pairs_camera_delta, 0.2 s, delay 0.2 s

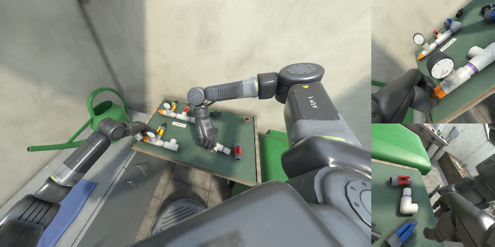R 96 88 576, -5 66 75, 44 69 -58, 34, tips 15 13 124, 15 81 125, 6 44 74, -10 40 66, -21 39 59. L -225 76 671, 0 65 76, -36 71 -60, 6, tips 15 -31 124, 16 -59 126, 6 -45 62, -10 -43 56, -22 -41 51. Base. Head -20 49. Camera 601, 0 -65 -76

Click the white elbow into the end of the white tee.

R: position x=+34 y=+5 z=-2 rotation rx=+1.3 ry=-3.2 rz=-8.2 grip=+4 thumb thumb_x=+0 thumb_y=-3 thumb_z=+0 index index_x=+0 index_y=+2 index_z=+0 middle middle_x=+0 middle_y=+0 middle_z=+1 ring ring_x=+0 ring_y=+0 ring_z=+0 little little_x=+0 little_y=+0 little_z=+0 | L: position x=+0 y=+0 z=+0 grip=-6 thumb thumb_x=+2 thumb_y=-17 thumb_z=-6 index index_x=+3 index_y=+17 index_z=-6 middle middle_x=+0 middle_y=+0 middle_z=+0 ring ring_x=+0 ring_y=+0 ring_z=+0 little little_x=+0 little_y=+0 little_z=+0 | base forward=+0 left=+0 turn_left=+0.0
